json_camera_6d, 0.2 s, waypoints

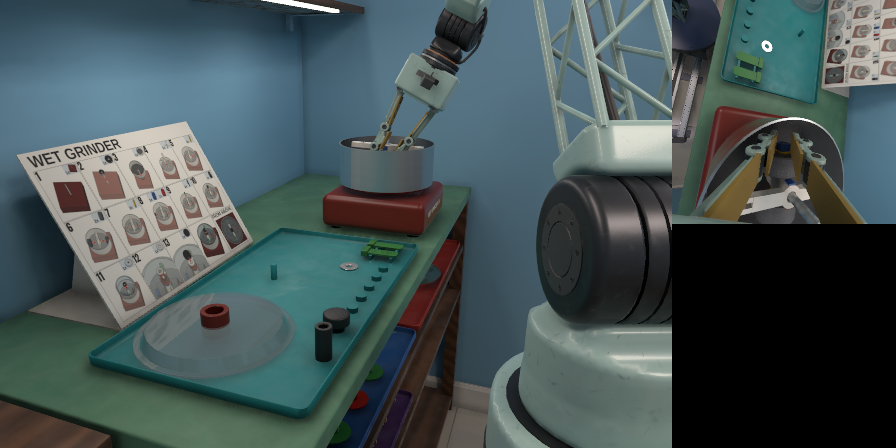R 107 -147 1233, -48 83 27, -83 -53 17, 26. Base. Camera 408, 0 -95 -31
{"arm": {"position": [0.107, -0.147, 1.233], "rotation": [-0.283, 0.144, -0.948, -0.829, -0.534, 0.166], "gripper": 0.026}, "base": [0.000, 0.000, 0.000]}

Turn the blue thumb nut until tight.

{"arm": {"position": [0.107, -0.149, 1.232], "rotation": [-0.284, 0.144, -0.948, -0.824, -0.542, 0.165], "gripper": 0.036}, "base": [0.000, 0.000, 0.000]}
